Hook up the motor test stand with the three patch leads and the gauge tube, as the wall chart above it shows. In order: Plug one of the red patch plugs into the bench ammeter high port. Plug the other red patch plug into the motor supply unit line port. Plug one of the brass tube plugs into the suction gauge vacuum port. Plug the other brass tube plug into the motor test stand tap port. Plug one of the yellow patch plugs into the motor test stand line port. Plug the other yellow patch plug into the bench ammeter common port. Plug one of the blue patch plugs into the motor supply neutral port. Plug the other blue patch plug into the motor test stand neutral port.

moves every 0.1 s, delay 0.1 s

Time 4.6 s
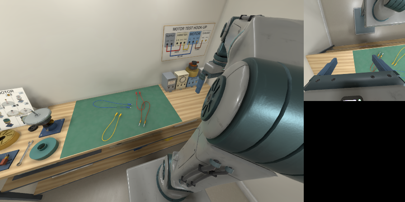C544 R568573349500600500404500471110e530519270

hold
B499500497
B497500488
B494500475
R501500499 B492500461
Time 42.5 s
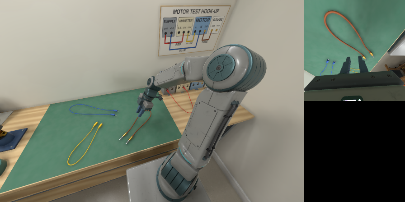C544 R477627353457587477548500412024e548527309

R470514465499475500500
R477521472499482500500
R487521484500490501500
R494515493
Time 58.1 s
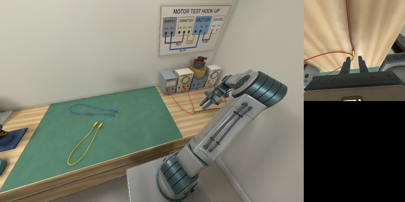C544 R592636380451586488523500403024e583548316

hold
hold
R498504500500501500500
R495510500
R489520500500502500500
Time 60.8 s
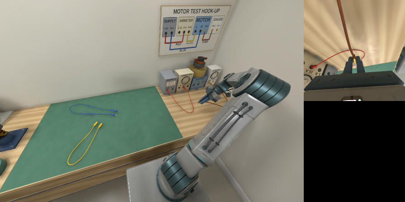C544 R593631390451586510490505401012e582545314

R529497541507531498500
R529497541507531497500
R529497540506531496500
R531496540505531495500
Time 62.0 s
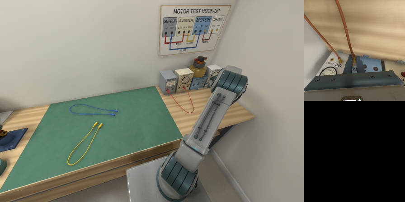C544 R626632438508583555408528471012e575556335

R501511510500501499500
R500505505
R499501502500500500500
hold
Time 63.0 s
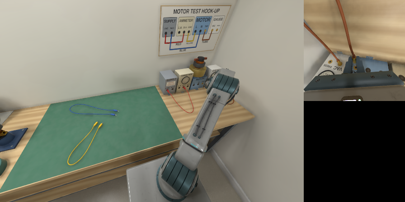C544 R626637443510583555408529473012e575561340

R498500504499500500500
R498499505
R498499505
R498500505
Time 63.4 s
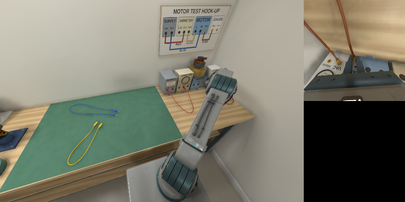C544 R626637445510583555408529473012e574563341

R498500505
R498499506
R498499505
R498500505
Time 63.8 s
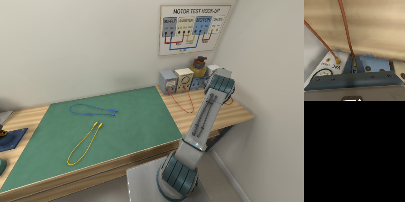C544 R625637447510583555408529472012e574564342

R499500505
R498500506
R498500506
R498500505
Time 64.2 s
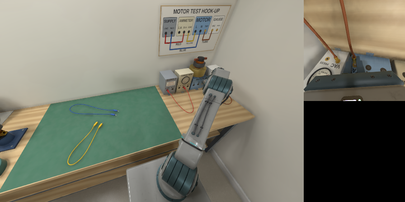C544 R624637449510583555408529473012e574566344

R498499506
R498500507
R497500508
R498500507
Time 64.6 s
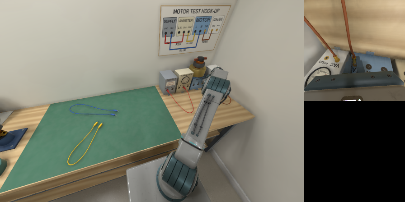C544 R624637451510583554408529472012e573567345

R497499507
R497499509
R496499510
R496500512
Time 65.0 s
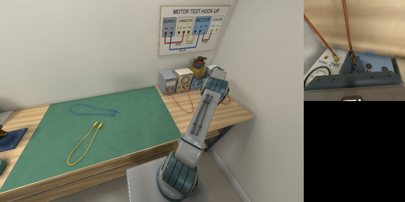C544 R623637452510584553408529472012e573569347

R495500513
R496500511
R496499509
hold
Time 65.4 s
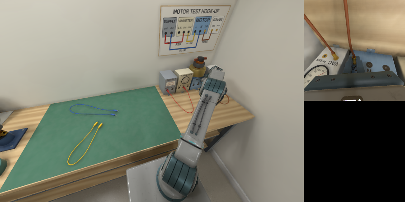C544 R623637454510584553408529472012e572571349

hold
R498500505
R499500502
R499500500
R499500498
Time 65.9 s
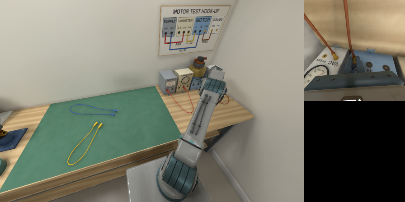C544 R623637454510584554408529473012e572571348

R500500498
R500500498500500500500
hold
hold
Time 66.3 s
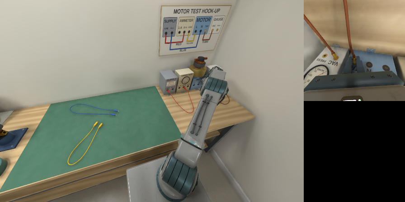C544 R623637454511583555408529473012e573570347

R500499500500500500500 B500500500
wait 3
R499500500500500500513
hold
hold
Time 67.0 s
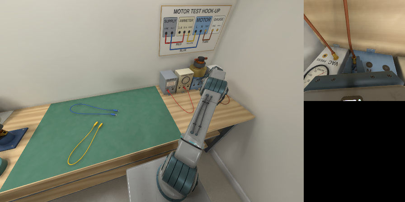C544 R623637454511583555408530473024e572570347

hold
R501499499
R500496496
R500492491
R498483483
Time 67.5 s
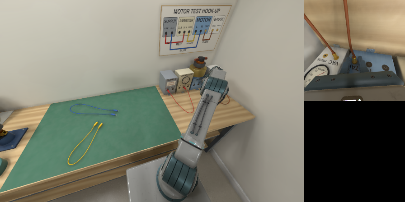C544 R623636453511583555408530473025e572569347

R496476475
R484474469500501501500
R469479466499502502500
R454487467499503502500
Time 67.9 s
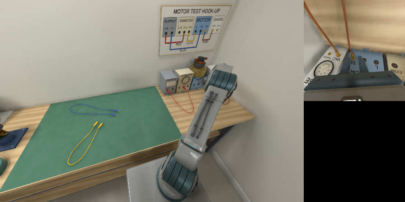C544 R619628442511583555408529474025e570557339

R447495469499504502500
R443500471499505503500
R442501472499505503500
R442501472499505502500
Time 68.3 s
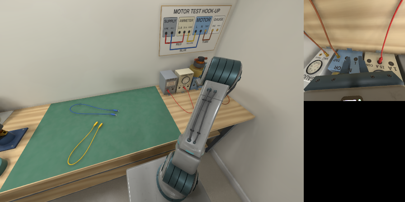C544 R598625430511584553406526480025e557540328

R442501472499504502500
R442501473499504503500
R443501473499505503500
R442501474499505503500
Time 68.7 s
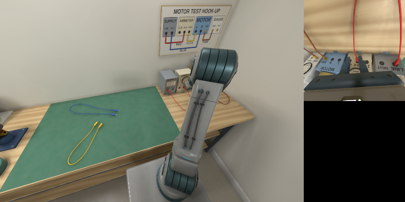C544 R574626419512584552404523485025e543530319

R442501475500504503500
R442500475500504503500
R442501475499505502500
R441501476499505502500
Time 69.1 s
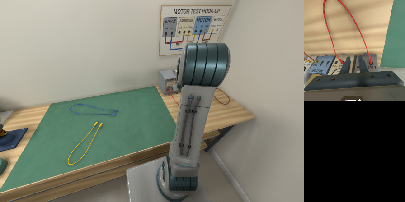C544 R551626408512585551402519492025e529525309

R440501477499505503500
R440501476500504503500
R439501475500504503500
R438501475500505503500
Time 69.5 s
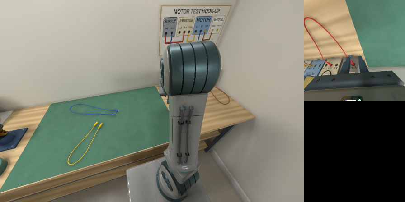C544 R528626398513585550401517498025e519522300

R438501474500505503500
R437501473500505503500
R438501472500505503500
R439501471500505503500e485501487
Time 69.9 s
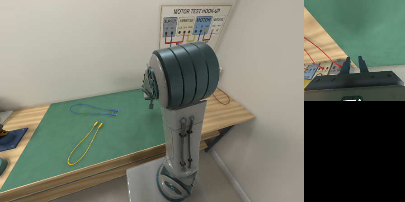C544 R503626387514586550401513505025e513521292

R439501470500505502500
R440501468500504502500
R441501468500504503500
R444501468500505503500
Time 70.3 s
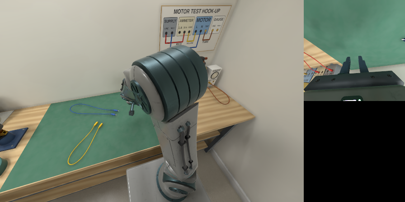C544 R479627375515586549401510511025e507521287

R443501468500505503500
R444501468500504503500
R445500468500504503500
R445500469500505502500
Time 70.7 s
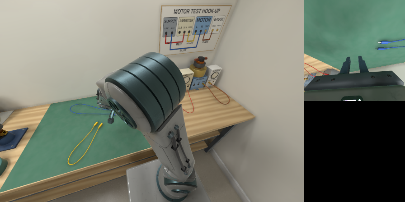C544 R456627362514586549402506518025e499523284

R444501470500505502500
R443501471500504503500
R444500471501504503500
R444501472501504502500
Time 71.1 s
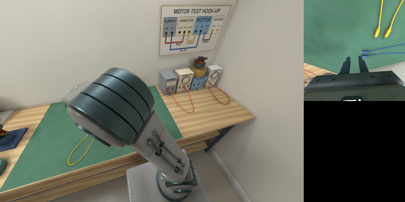C544 R434627349515587548403503524025e488527280

R445504473501504502500e465520487
R456512481500504502500e467520490
R469520489500503502500
R484521497
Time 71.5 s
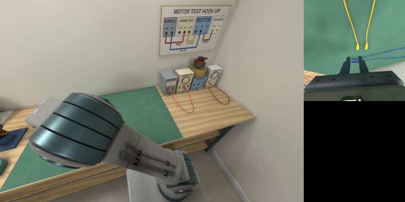C544 R414631340516587548405501530025e474535276

R495517501
R501508502
R502503502
hold
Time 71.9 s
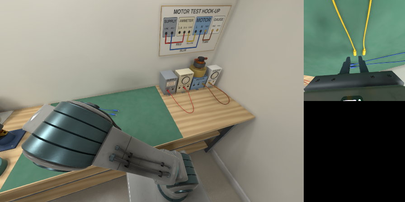C544 R412636340515587548405500531025e468539275

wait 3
R500500500
hold
hold
R501505504
R502510508
R504520514501500500500
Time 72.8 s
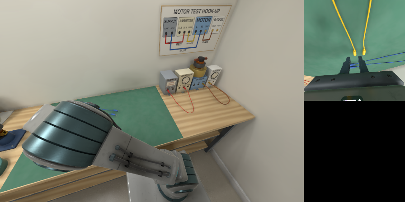C544 R412637340515587548405500531025e468539276

R506526518501501500500
R505526516
R503521511
R501513504
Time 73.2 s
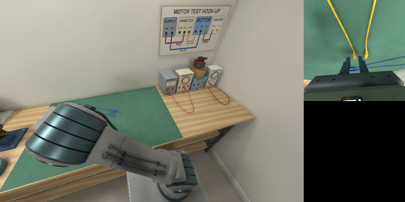C544 R414646347516586548405500532025e463544278

R501507502
R500503501
R501502501501500500475
hold
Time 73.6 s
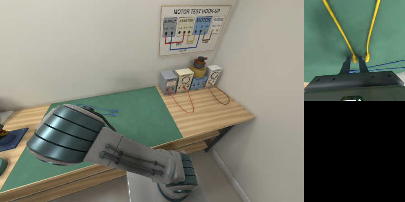C544 R414649348516586548405500531025e461545279

hold
hold
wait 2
R499496501
R499488501
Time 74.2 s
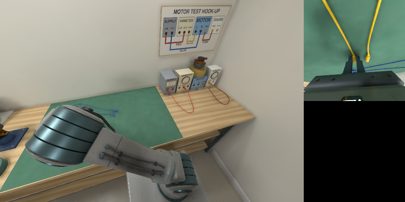C544 R414649348516586549405500532012e461545279

R502473502
R508462503500499500500
R521461508499497500500
R536470513499495500500
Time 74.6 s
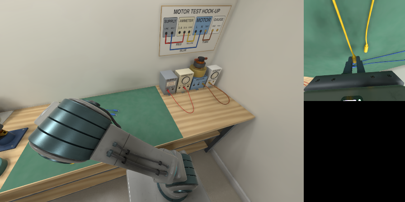C544 R416638349515586549405499530012e467541278

R549482518500494500500
R554492520500494499500
R555497521500494499500
R553498523500493500500
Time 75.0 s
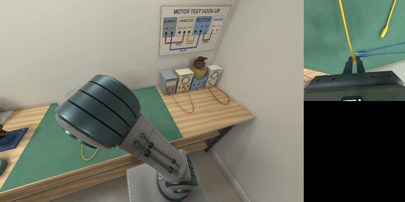C544 R435632356511586550403500522012e482530281

R553498525500493500500
R554498527500493500500
R555498529500494500500
R556498530499493500500
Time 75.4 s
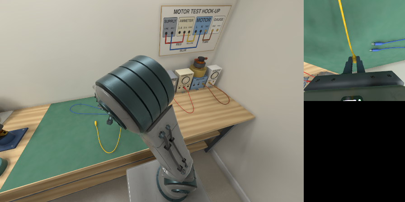C544 R456631366506586551401499512012e495525284

R558498532500493499500
R560498533500493499500
R563497531500493500500
R565497528500494500500
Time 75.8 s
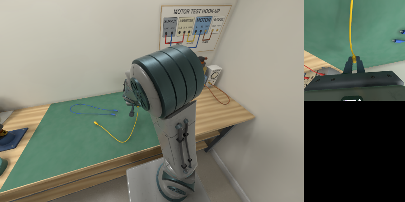C544 R480630380501586550400500502012e507522289

R561498523500494500500
R553498519500495499500
R549498518500495499500
R550498515500495499500
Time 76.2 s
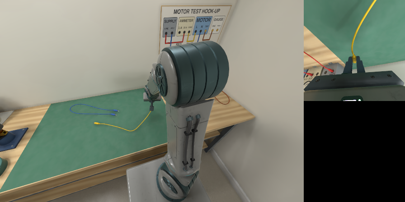C544 R503629389497587550400500495012e517521293

R552498512500495500500
R554498509500495500500
R560498507500494500500
R566498507500494499500
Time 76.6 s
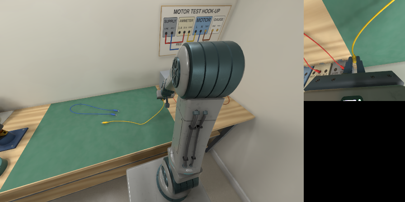C544 R523629393494587550401500488012e525521296

R569498507500493499500
R567498505500493499500
R563499506500494500500
R560498509500495500500
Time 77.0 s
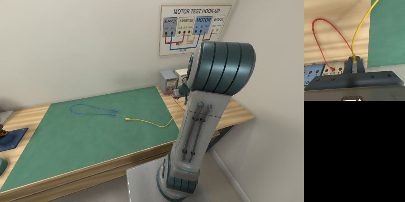C544 R550628396489587549402500479012e533522301

R556499515500496499500e518511525
R553499519500496499500
R549499525
R547499529500498500500
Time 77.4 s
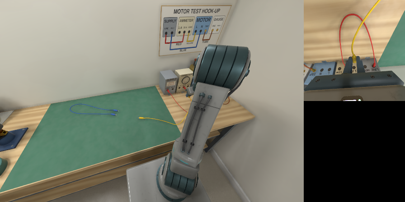C544 R572627403486587548404500473012e541526310

R545500534
R543500537
R542500540
R541501542
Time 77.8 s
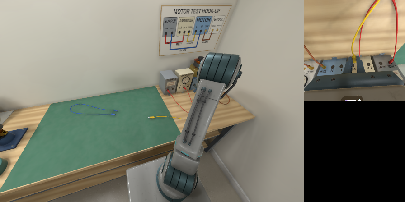C544 R590627417485587547404499472012e551535324

R535505542
R526512540
R513518533
R502521526
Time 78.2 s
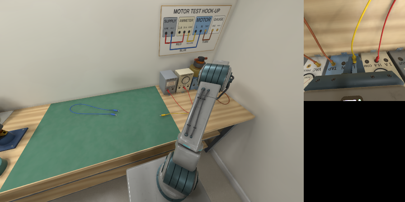C544 R603630433485587547404499472012e560549337

R496518518
R496512511
R498506505
hold
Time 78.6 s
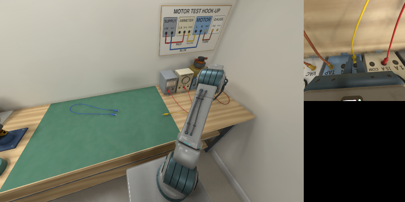C544 R602637439486587548404500472012e562556343

hold
hold
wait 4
R500500502500499500500
R499500504
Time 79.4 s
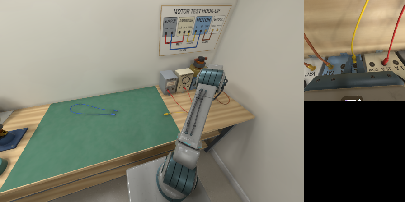C544 R602637440486587548404500472012e562557344

R498500504
R498500504501500500500
R499500504
R499500505
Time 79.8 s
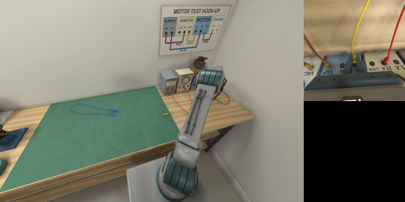C544 R602637441485586548404500471012e562558345

R498500505
R498500505
R498500505
R498500506
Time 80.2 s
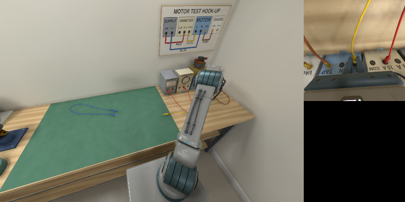C544 R601637443485586548404500471012e562559346

R498500506
R498500506
R498500507
R498500508
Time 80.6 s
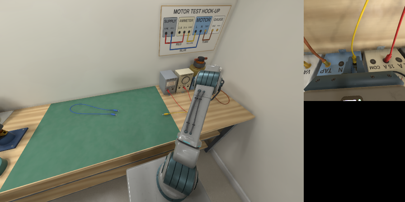C544 R600637445485586548404500471012e562560347

R498500508
R498500508501500500500
R497500510
R497500510
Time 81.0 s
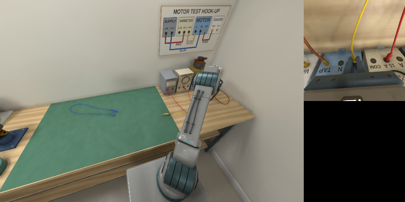C544 R600637447485587547404499470012e562562348

R497500510
hold
hold
R498500504
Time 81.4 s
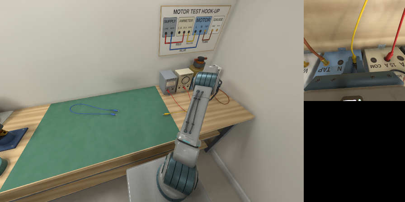C544 R600637448485587547404499471012e562563349

R499500501
R500500499
R501500498
R500500498
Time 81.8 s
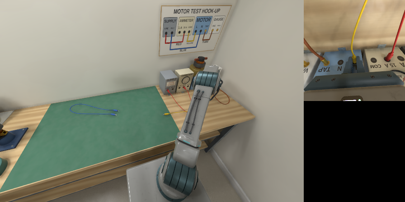C544 R600637447486586549404500471012e562562348

hold
hold
R500500500500500500500
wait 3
R500500499500500500512
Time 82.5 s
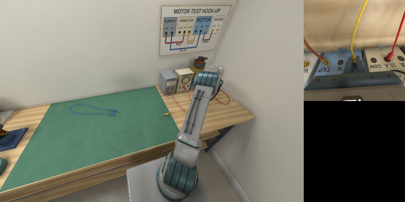C544 R600637447485586549404500471012e562562348

hold
hold
hold
R501498499
R501494495
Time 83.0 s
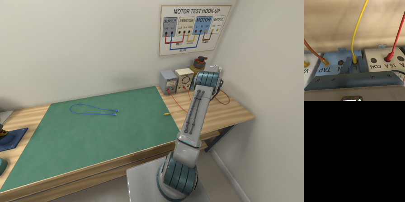C544 R600637447485586549404500471024e562561347

R502488489499499500500
R503479482
R500475474500496500500
R489475465500490500500
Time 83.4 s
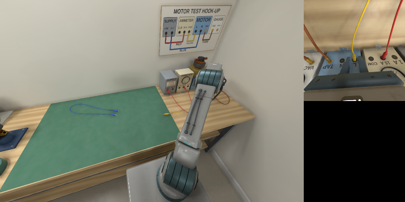C544 R601631442485586548405500470024e562558344

R475481458500482500500
R462491456499476500500
R454499455499472500500
R451503455499470500500
